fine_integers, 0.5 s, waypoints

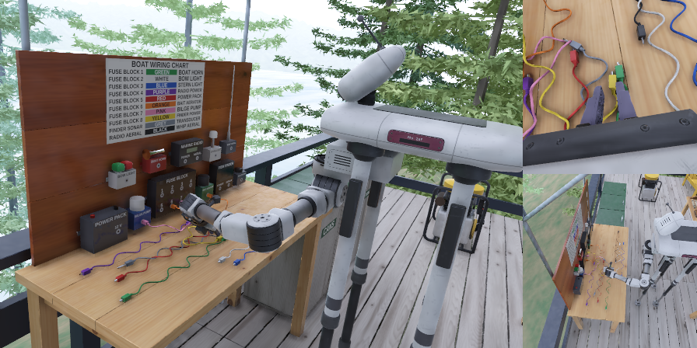R 632 84 46, 1 -71 -71, -100 -2 0, 20. Base. Camera -141 1242 732, 44 -85 -30, -87 -49 11
63214,8425,4571,17772,-17455,7309,1981,0,0,0

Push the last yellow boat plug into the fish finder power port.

63170,6979,1789,16583,-18439,6807,1981,19,-3,-1
